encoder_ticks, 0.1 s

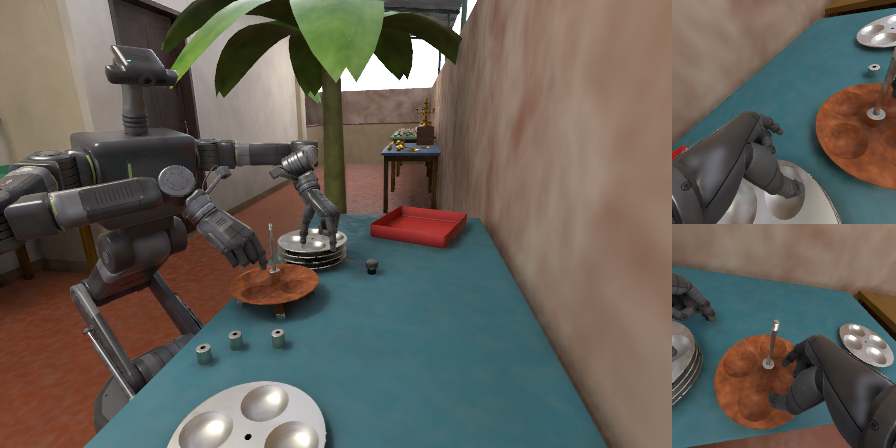R joints 91 37 -81 107 -126 65 -96, 563 -41 100, 0 40 -92, 100 -2 -1, 28, tips 15 17 125, 15 77 126, 6 44 74, -10 40 67, -21 39 59. L joints 97 46 -88 103 61 -62 67, 592 151 89, 0 -21 -98, -100 0 0, 57, tips 15 2 125, 15 -95 126, 6 -44 74, -10 -40 66, -21 -39 59. Torso joints 175. Base. Camera 1149 -514 407, -57 76 -30, 81 59 -3
3088,2470,1125,3267,620,2784,955,28,15,17,125,15,77,126,6,44,74,-10,40,67,-21,39,59,3156,2575,1049,3215,2742,1338,2811,57,15,2,125,15,-95,126,6,-44,74,-10,-40,66,-21,-39,59,175,0,0,2048

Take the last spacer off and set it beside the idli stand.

3088,2456,1131,3199,647,2742,896,22,15,21,125,15,72,126,6,44,74,-11,40,66,-21,39,59,3155,2575,1050,3215,2742,1339,2810,56,15,2,125,15,-95,126,6,-44,74,-10,-40,66,-21,-39,59,175,0,0,2048
